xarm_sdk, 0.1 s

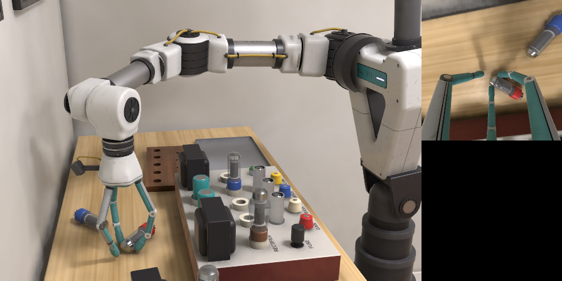R 636 34 21, 0 0 -100, -69 -72 0, 37, tips 0 -28 200, 20 11 202, -21 12 202. Base. Camera 679 944 570, -22 -91 -34, -97 24 -1
arm.set_servo_cartesian([636.1, 34.5, 20.6, -179.9, -0.3, -43.7])
arm.set_gripper_position(179)
arm.move_thumb(0.0, -27.9, 199.5)
arm.move_index(19.8, 11.2, 201.7)
arm.move_middle(-20.9, 11.5, 201.6)
base.move(0.0, 0.0, 0.0)

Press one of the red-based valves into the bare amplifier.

arm.set_servo_cartesian([636.2, 34.5, 20.5, -179.9, -0.3, -43.7])
arm.set_gripper_position(103)
arm.move_thumb(0.0, -27.4, 199.1)
arm.move_index(15.9, 9.3, 200.7)
arm.move_middle(-17.4, 10.3, 201.5)
base.move(0.0, 0.2, 0.0)
